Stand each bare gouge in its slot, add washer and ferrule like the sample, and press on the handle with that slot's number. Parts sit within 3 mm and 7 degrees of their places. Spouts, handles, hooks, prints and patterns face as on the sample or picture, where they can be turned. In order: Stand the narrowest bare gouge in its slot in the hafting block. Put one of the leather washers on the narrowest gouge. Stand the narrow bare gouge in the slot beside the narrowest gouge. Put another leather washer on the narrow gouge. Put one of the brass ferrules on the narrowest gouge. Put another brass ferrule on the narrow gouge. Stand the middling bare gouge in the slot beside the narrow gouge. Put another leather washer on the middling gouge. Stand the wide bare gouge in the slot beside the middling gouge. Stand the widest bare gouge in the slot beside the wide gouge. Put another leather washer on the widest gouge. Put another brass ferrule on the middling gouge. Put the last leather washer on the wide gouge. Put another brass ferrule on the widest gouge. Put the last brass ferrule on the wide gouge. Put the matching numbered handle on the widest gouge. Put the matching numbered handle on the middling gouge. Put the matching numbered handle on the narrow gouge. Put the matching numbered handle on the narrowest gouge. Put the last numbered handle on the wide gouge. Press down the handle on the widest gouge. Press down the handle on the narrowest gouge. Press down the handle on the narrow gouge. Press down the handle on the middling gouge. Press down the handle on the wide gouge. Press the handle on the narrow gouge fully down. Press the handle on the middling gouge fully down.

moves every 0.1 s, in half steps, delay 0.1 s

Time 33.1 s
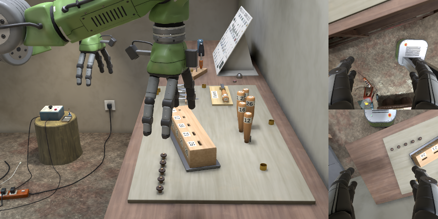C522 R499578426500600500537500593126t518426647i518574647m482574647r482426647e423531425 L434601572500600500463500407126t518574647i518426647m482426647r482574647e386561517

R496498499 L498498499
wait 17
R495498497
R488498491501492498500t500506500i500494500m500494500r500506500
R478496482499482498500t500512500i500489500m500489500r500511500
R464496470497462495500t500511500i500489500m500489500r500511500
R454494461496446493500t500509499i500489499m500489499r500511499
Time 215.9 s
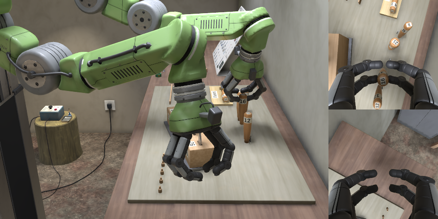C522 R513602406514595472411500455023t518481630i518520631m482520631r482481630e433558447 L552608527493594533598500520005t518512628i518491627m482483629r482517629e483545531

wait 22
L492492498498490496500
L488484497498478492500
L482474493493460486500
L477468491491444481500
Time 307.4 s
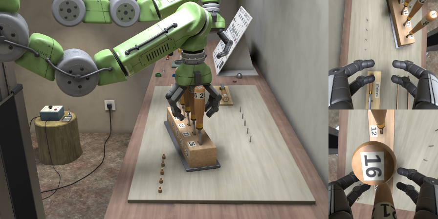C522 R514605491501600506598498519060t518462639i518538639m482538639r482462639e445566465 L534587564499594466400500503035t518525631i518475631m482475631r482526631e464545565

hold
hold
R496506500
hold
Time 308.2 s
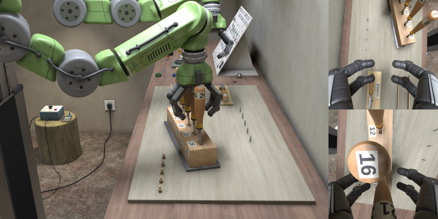C522 R515605491501600506598497519060t518462639i518538639m482538639r482462639e445566465 L535587564499594466400500503035t518525631i518475631m482475631r482526631e463545565

R494514498500500504500
R490520499500500506500
R484524497
R482526495 L498500498
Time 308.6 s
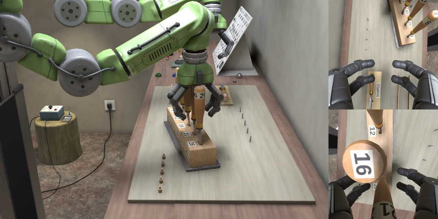C522 R515605491500600506598499519060t518462639i518538639m482538639r482462639e445566465 L535587564499594466400500503035t518525631i518475631m482475631r482526631e463545565

R484522495498500504500
R488516495
R492510496
R492502498
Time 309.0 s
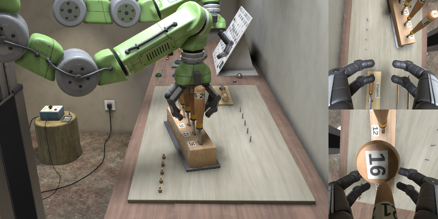C522 R513605491499600505598500519060t518462639i518538639m482538639r482462639e444566465 L535587564499594466400500503035t518525631i518475631m482475631r482526631e464546565

R492492498
R494480498
R497464488
R500452474
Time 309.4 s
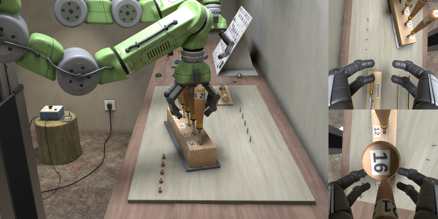C522 R513602490498600505598501519060t518462639i518538639m482538639r482462639e444564464 L535587564499594466400500503035t518525631i518475631m482475631r482526631e463546565

R507454446
R515460415
R518470397500500498500
R517478389
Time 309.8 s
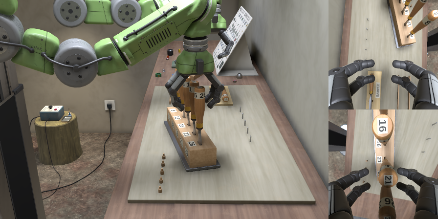C522 R515594480498600505598501519060t518462639i518538639m482538639r482462639e445559461 L535587564499594466400500503035t518525631i518475631m482475631r482526631e463546565

R517484387
R517486387
R517488389500500498500
R519488389
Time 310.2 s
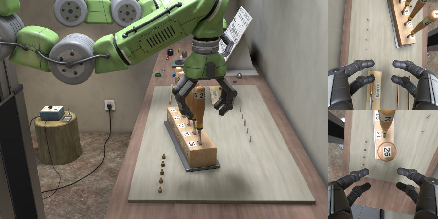C522 R519590454499600506598500519060t518462639i518538639m482538639r482462639e448554452 L535587564499594466400500503035t518525631i518475631m482475631r482526631e463546565

R519490389
R519492389498500498500
R516494393
R514494403
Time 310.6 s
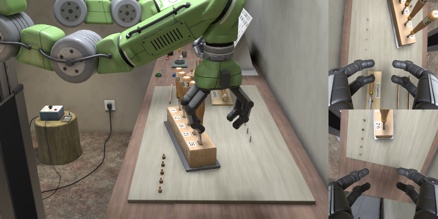C522 R523589434500600506598499519060t518462639i518538639m482538639r482462639e452552446 L535587564499594466400500503035t518525631i518475631m482475631r482526631e463546565

R510494425
R507494453500500498500
R503496480
R498498494
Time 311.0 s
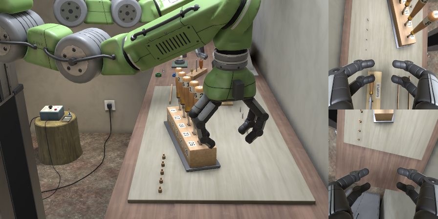C522 R526588418500600507598498519060t518462639i518538639m482538639r482462639e457549438 L535587564499594466400500503035t518525631i518475631m482475631r482526631e463546565

hold
hold
R497500514
R494500532e491496517 Le504502500
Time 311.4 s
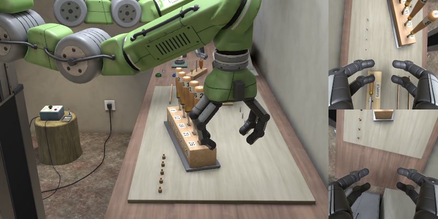C522 R526588418501600506598498519060t518462639i518538639m482538639r482462639e456550439 L535587564499594466400500503035t518525631i518475631m482475631r482526631e463546565

R488500561
R481502585
R476504604
R477502612
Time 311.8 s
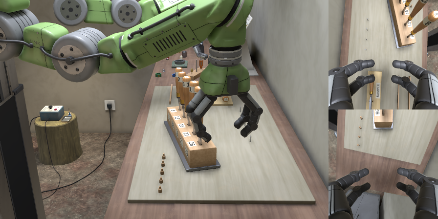C522 R524589431501600506598498519060t518462639i518538639m482538639r482462639e451551446 L535587564499594466400500503035t518525631i518475631m482475631r482526631e463546565

R477502614500500502500
R479504611
R479504611
R477506612
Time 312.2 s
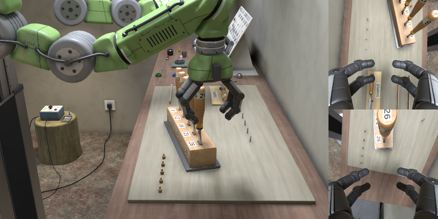C522 R520589452500600505598499519060t518462639i518538639m482538639r482462639e447553452 L535587564499594466400500503035t518525631i518475631m482475631r482526631e463546565

R477506614
R477506612500500502500
R479508611
R479508611
